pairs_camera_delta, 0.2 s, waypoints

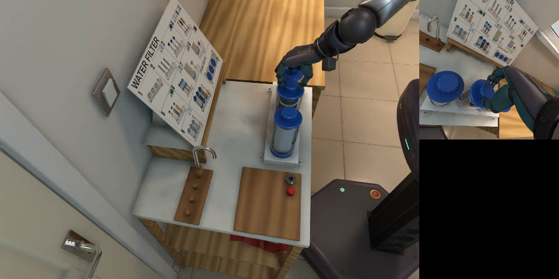R 242 -163 857, 9 57 82, -89 -32 32, 34, tips 15 24 124, 24 73 125, 6 72 125, -10 43 56, -22 42 51. Base. Camera 868, -9 -57 -82

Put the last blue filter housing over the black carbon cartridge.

position x=+0 y=+1 z=+4 rotation rx=+0.0 ry=-0.1 rz=+0.0 grip=-15 thumb thumb_x=+4 thumb_y=+36 thumb_z=-15 index index_x=-2 index_y=-20 index_z=-6 middle middle_x=+0 middle_y=-18 middle_z=-7 ring ring_x=+0 ring_y=+0 ring_z=+0 little little_x=+1 little_y=-1 little_z=+1 | base forward=+0 left=+0 turn_left=+0.0
